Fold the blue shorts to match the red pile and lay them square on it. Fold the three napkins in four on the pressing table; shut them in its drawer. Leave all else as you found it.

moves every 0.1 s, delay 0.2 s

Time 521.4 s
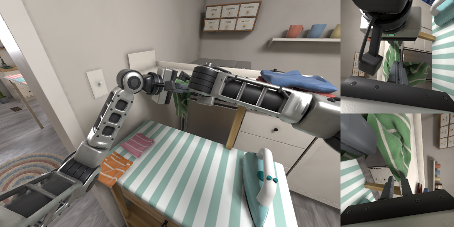C531 R539545370541544580520410539013e577531288 L514541364581530551475595484002e436578301 E512532

R502496502
R501495501
R501495501
hold
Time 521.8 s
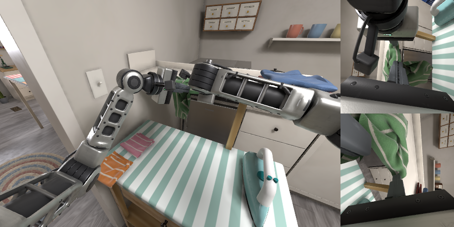C532 R540544370542544579520410539000e577530288 L514540364581530551475595484002e436577301 E512532

hold
hold
hold
hold
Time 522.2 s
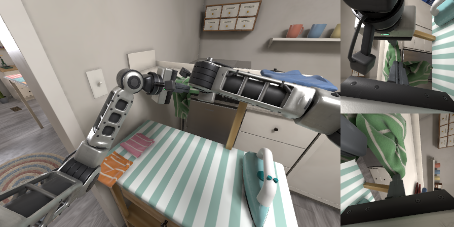C532 R540543370542544579520410539000e577529288 L514540364581530551475595484002e436577301 E512532

hold
hold
hold
hold
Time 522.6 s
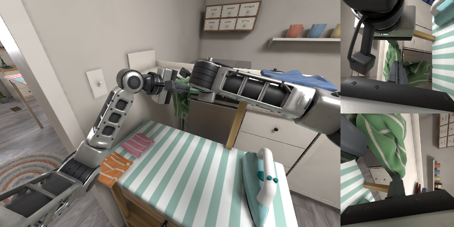C532 R540543370542544579520410539000e577529288 L514540364581530551475595484002e436577301 E512532

hold
R499500498500499500500
R499499496500498500500
R499499494501497500500
R498499492501496499516
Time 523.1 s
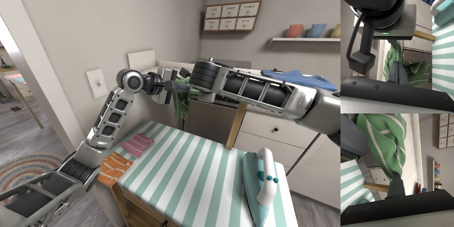C532 R540543370541544580520410539000e577529288 L514540364581530551475595484002e436577301 E512532

R499500491502495499500
R499500491503493499531
R500501492503492499500
R499502493503493499511
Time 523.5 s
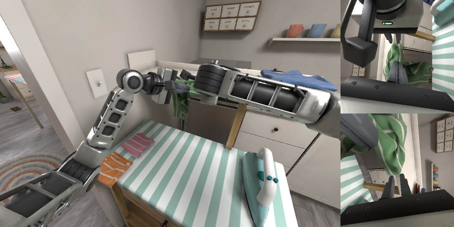C532 R539542366536541584516409538029e581530286 L514540364581530551475595484002e436577301 E512532

R499503498504494498500
R499504502505495498504
R500505504504497499500
R500504504503498499500
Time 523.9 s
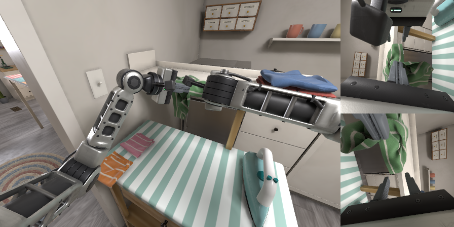C532 R539543364528536589510407534046e587531284 L514540364581530551475595484002e436577301 E512532

hold
hold
R500500500
hold
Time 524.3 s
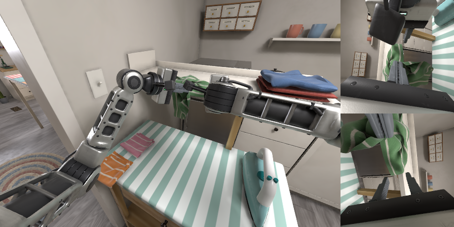C532 R539545365526532591508405531046e589533283 L514540364581530551475595484002e436577301 E512532

hold
R502501501
R504502503501500500503
R504502504
R504502504
R504501503
R504501503500500501500
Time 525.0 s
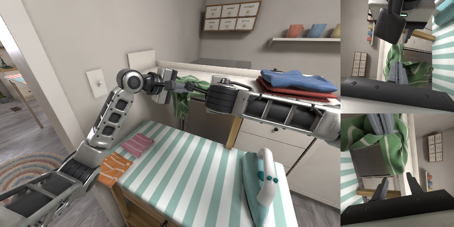C532 R540545366526531591508405530049e589534283 L514540364581530551475595484002e436577301 E512532

R503501502
hold
hold
hold
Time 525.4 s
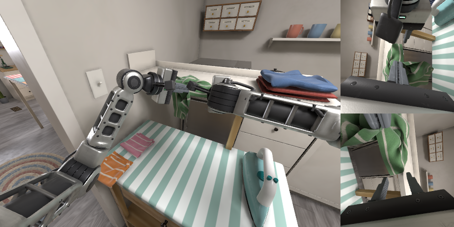C532 R541546368526531591509405530049e590534282 L514540364581530551475595484002e436577301 E512532

R498500500502501499506
R497500500504501498515
R496500500507501498500
R495500500509501498511
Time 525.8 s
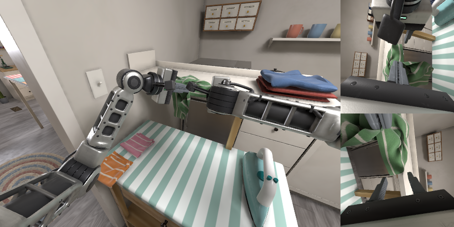C532 R541546368527529592508404528064e590534282 L514540364581530551475595484002e436577301 E512532

R495501501510501497500
R495499502511501496504
R496499502510501496500
R498499503509500497500e496502502
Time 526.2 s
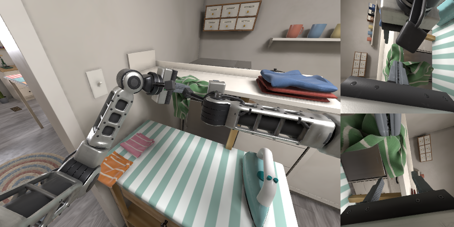C532 R539546368529515595505401514079e588537283 L514540364581530551475595484002e436577301 E512532

R499499507509500498500
R500497510509500498500
R500498510508500497500
R501498509507500497500
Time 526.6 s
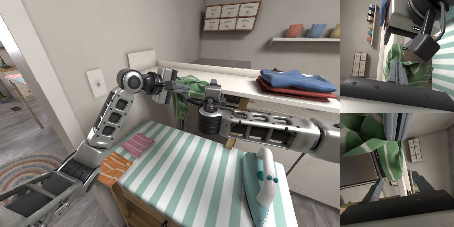C531 R538545370530500595500400500079e586539284 L514540364581530551475595484002e436577301 E512532

R500498507506500498500
R500497503504500499496
R500494501502500499500
R500491499501500500494
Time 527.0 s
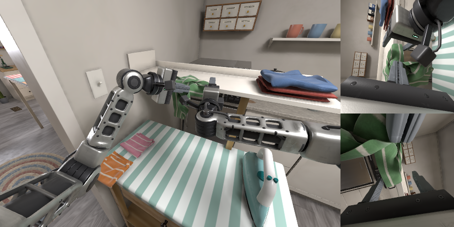C532 R538544374530489595497401490079e584540285 L514540364581530551475595484002e436577301 E512532

R499493498
R498498496500500500495
R498500493
R498500491500500500492
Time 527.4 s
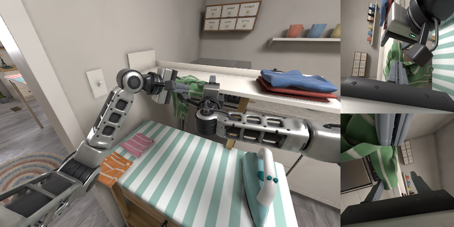C532 R538541373530488595497401489066e584540285 L514540364581530551475595484002e436577301 E512532

R497500492
R496499493500500500489
R496499493499500500500
R497499494498500500489
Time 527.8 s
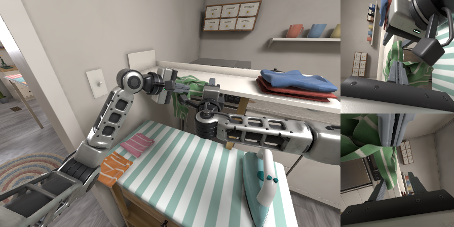C532 R537541370530488595496401488048e584540285 L514540364581530551475595484002e436577301 E512532

R499500495498500501500e501494500
R499500497498500501500e501494500
R499500498e500499500
R499500499499500500500
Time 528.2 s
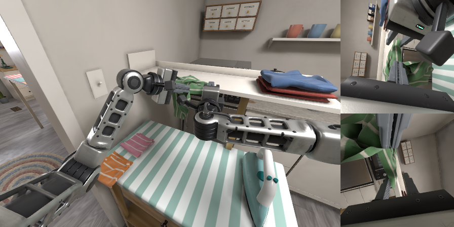C532 R536541367529491595497400491036e585539285 L514541364581530551475595484002e436578301 E512532

R500500500
hold
hold
R502499502499500501490
R503499503497500501480
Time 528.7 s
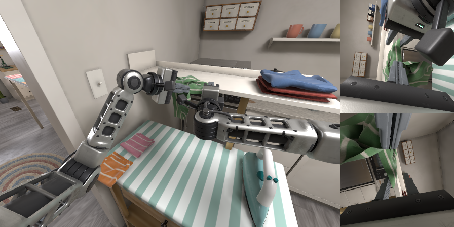C532 R535541367529492595497400492036e585539285 L514541364581530551475595484002e436578301 E512532

R503499504496500501500
R503500504496500502464
R502503502
R501506501
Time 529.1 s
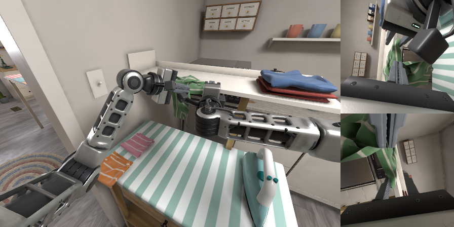C532 R536541368529496595499400496036e585538285 L514541364581530551475595484002e436578301 E512532

R500505500
hold
hold
hold
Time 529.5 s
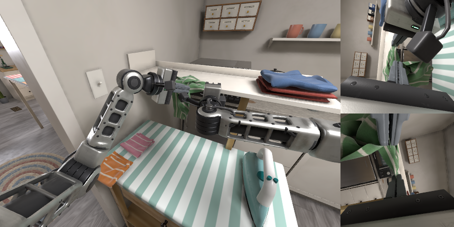C532 R537543369530498595500400498002e585538284 L514541364581530551475595484002e436578300 E512532

hold
hold
hold
hold
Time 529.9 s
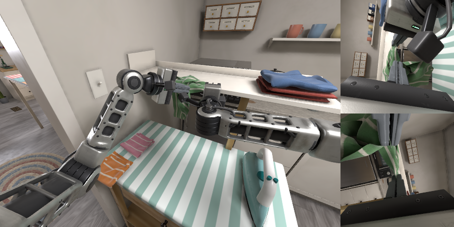C532 R537543369530498596500400498002e585538285 L514541364581530551475595484002e436578301 E512532

R500499498499500500500 L498499500502501502500
R500497496497499500500 L497497499504503505500
R500495494495499501500 L495495498506504508500
R500495492494498502500 L493495498507505510500
R500494490493498502500 L491494499509506512500
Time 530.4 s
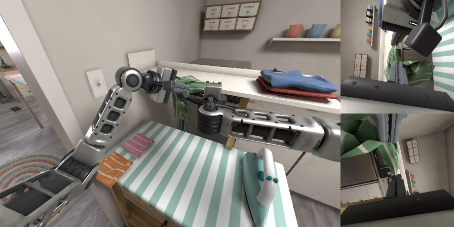C532 R537542367529501596500400501002e586538284 L513540364581532550470595488002e435576301 E512532

R501493490493498502500 L491494498510507513500
R500494490493498502500 L491494498510507513500
R500495490492497502500 L492495498510507514500
R499495490492497502500 L492496497510507514500
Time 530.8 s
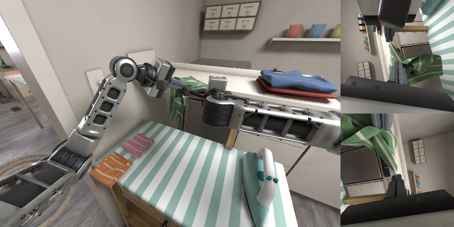C532 R537539363526512596503401511002e589535283 L509537363579539548453588505002e430570304 E512532

R499495489493498501500 L492496497509507513500
R499496489493498501500 L492497497509507513500
R500496490492498502500 L492498498510507513500
R499496491493498502500e504491497 L493499497510509512500
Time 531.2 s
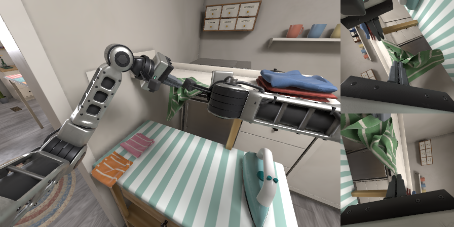C532 R536537358521523595504403523002e592532281 L505535362574548546437574523002e427564307 E512532

R499497491494498501500 L494499497510511511500
R499498491494498501500 L494499497509511511500
R499498491494498501500 L494500496509511510500
R500498491494498501500 L494499496509511510500
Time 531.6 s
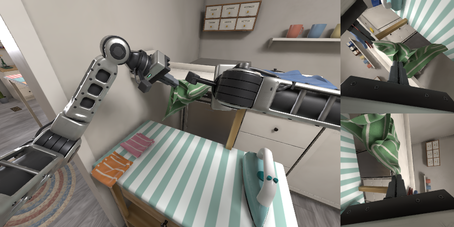C532 R536535354518533593506406533002e594529280 L502535360571555544430557543002e424559308 E512532

R500497491494498501500 L494499496509512510500
R499497492494499501500 L495500496509512510500
R499498492494499501500 L495500496509511510500
R499498492494498501500 L495500496509511510500
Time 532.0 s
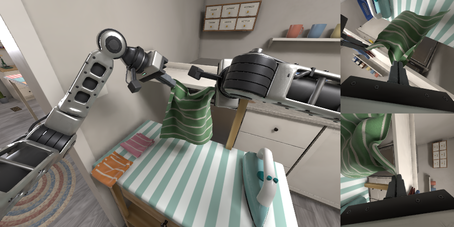C532 R536534350514542590506409541002e595527279 L500534359570560539432539562002e422555309 E512532

R500498491494498501500 L495500496509511511500
R499499491493498501500 L495500495509511511500
R498500491494498501500 L494500495509512510500
R498500490494499501500 L494500495510512510500
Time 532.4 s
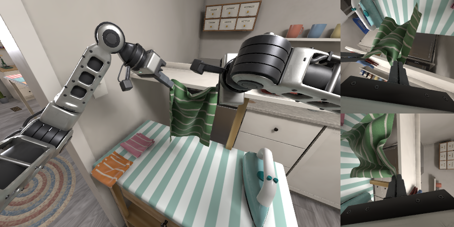C532 R536534346512550586506413550002e595525278 L497535357566566536439518577002e420552310 E512532

R498500489494499501500 L494501495509511510500
R497500489493499502500 L494501494508510510500
R497501488492501503500 L493501494507510510500
R496504486490504506500 L492503493504508509500
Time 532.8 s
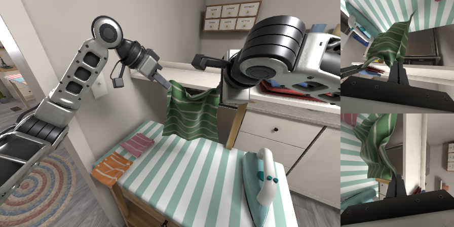C532 R535534342509558581506419558002e596524278 L495535354562570535453498588002e419549310 E512532

R496507484489507509500 L491505491501506508500
R496509482488509510500e496499503 L491507490500505509500
R495510481488509510500e497494501 L491508489500505509500
R495510483488508510500e500490498 L492508490500505508500
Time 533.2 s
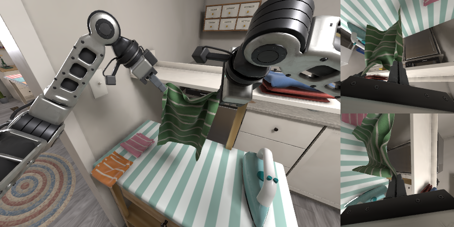C532 R533536335507571570519430568002e594523279 L491537351556577532464488593002e417547310 E512532

R495510484488508510500e501491497 L493508492500506508500e493492498
R496508487491506507500e502494497 L495506493503509508500e489491496
R497506489495503504500e502496497 L496505494507513506500e491495496
R497505490496501503500e502499498 L497505495508515506500e493499497
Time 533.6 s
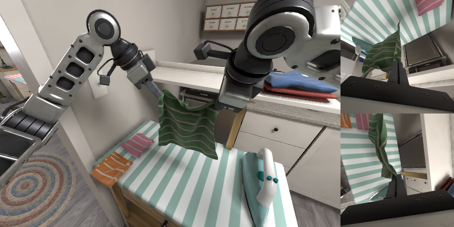C532 R531540328504583556538447576002e594520278 L488540347548583528475483595002e414545309 E512532

R497506491496501503500e502501499 L497505495507515506500
R498506492497502503500e502501499 L497504496507515506500
R498506492497502502500e502498498 L497504496508515506500
R498505492496502502500e502497498 L498504496508515505500
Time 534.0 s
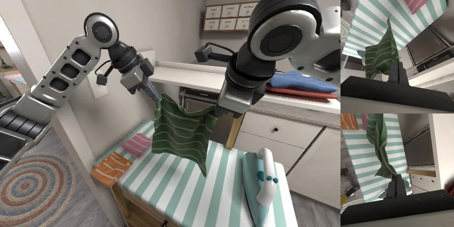C532 R529543323501586551542453578002e594519277 L486542345546584527498470595002e411543308 E512532

R498505493496502503500e503496497 L498504497507515505500
R499505495497502503500 L498504498507514506500
R499504496497501502500 L499504498507513505500
R499503497 L500502499505510504500
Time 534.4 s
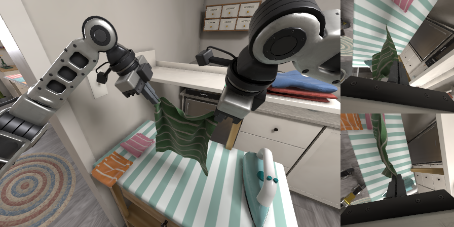C532 R529545320499588547546459579002e595518277 L485544343545585526523460589002e410544307 E512532

R499502499498501501500 L499501500503507503500
R500501500499501501500
L500500500501501500500
hold
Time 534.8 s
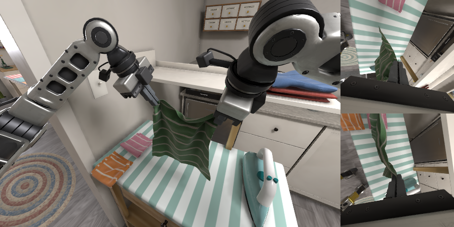C532 R528546319498590544548462579002e596519277 L485545343544586526537456582002e409544307 E512532

hold
hold
hold
hold
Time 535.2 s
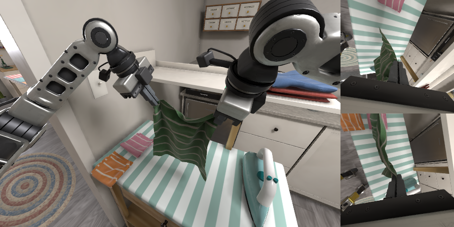C532 R528546319498590544548462579002e596519276 L485545343544586527537455581002e409544307 E512532

hold
hold
hold
hold
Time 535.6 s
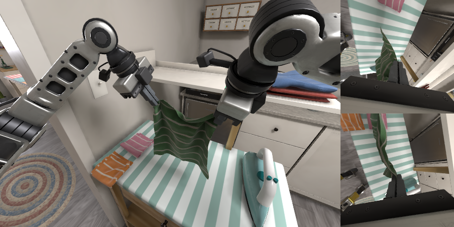C532 R528546319498590544548462579002e596519276 L485545343544586527537455581002e409544307 E512532

hold
hold
hold
hold
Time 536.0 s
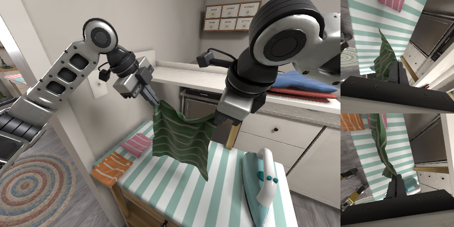C532 R528546319498590544548462579002e596519276 L485545343544586527537455581002e409544307 E512532

hold
hold
hold
hold
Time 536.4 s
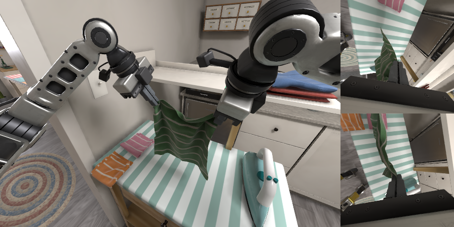C532 R528546319498590544548462579002e596519276 L485545343545586527537455581002e409544307 E512532

hold
hold
hold
hold
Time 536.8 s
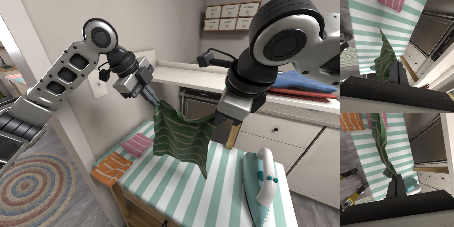C532 R528546319498590544548462579002e596519276 L485545343545586527537455581002e409544307 E512532

hold
hold
hold
hold
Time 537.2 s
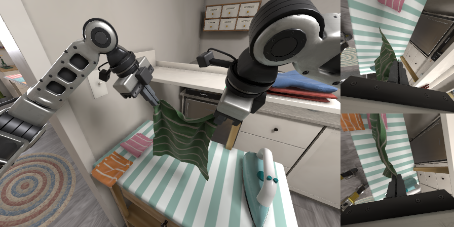C532 R528546319498590544548462579002e596519276 L485545343545586527537455581002e409544307 E512532

hold
hold
hold
hold
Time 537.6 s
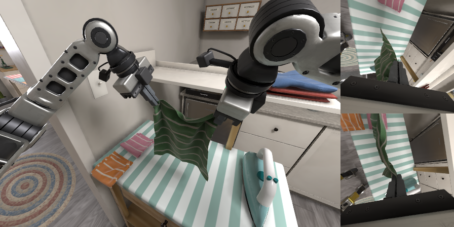C532 R528546319498590544548462579002e596519276 L485545343545586527537455581002e409544307 E512532

hold
hold
hold
hold
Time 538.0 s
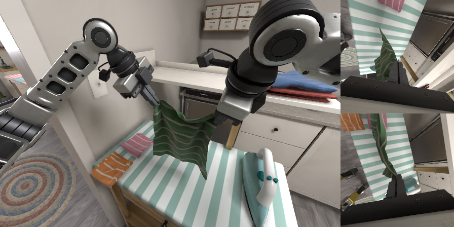C532 R528546319498590544548462579002e596519276 L485545343545586527537455581002e409544307 E512532

hold
hold
hold
hold
hold
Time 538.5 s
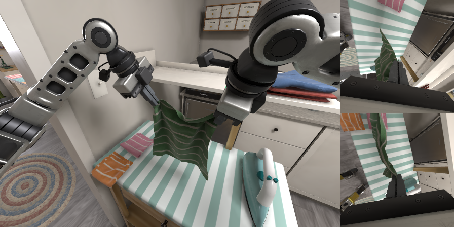C532 R528546319498590544548462579002e596519276 L485545343545586527537455581002e409544307 E512532

hold
hold
R498502495499500500500 L497502496500500501500
R497505489 L493504491500500502500
R494507483498500499500 L490506484501499503500
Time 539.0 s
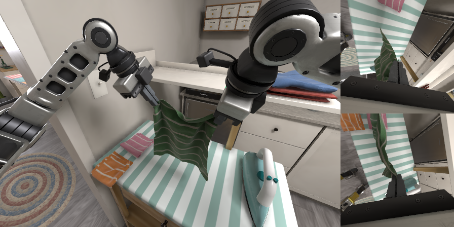C532 R528546319498590544548462579002e596519276 L485545343544586527537455581002e409544307 E512532

R492509478496500498500 L487507480501499504500
R491511474496500498500e495494502 L484509477501499504500
R491512473496501499500e496487499 L483510476501499504500
R491511474496501499500e495489501 L484509476502499504500e481496487
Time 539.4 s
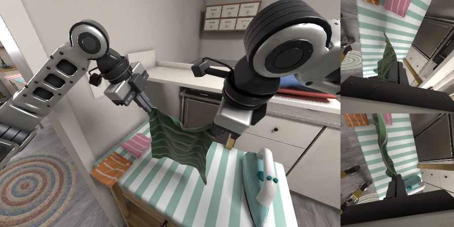C532 R525550311500591541547464581002e595519277 L480548335540587528538456581002e405544304 E512532

R492510476496500499500e493495503 L486507478501499504500e480490486
R494508482496500499500 L489506484500500504500
R496506488 L492505489500500503500
R498503494 L496503494
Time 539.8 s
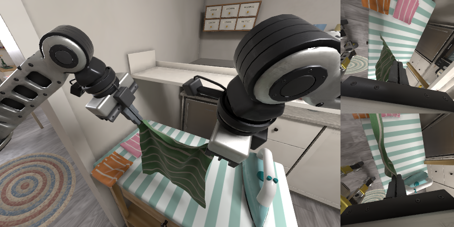C531 R522555300502593536547468582002e592515278 L473552325534589531539457581002e396543298 E512532

R499501498
hold
R500500500
hold
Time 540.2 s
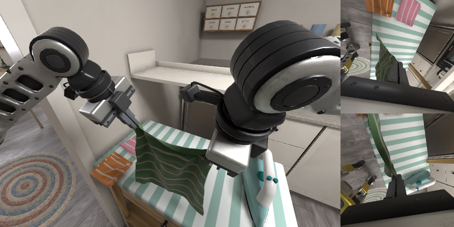C532 R521556298502594535547469582002e591515279 L472553323532589531540457581002e394543297 E512532

hold
B493500500
B478500500
B463500500
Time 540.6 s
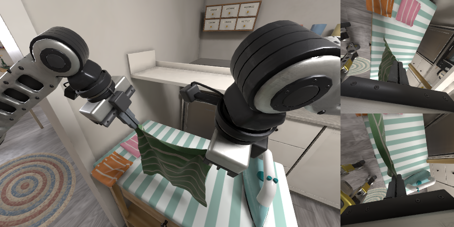C532 R521556297502594534547469582002e591515279 L472553323532589531540457581002e394543297 E512532

B454500500
B453500500
B460500500
B475500500
